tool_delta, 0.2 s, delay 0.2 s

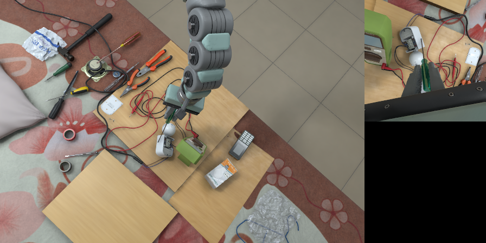R 57 848 318, -25 97 -6, -95 -23 19, 17. Base. Camera 1013, 10 94 33, 99 -11 0

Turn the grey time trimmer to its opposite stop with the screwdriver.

R500509511500500500485 B500500500
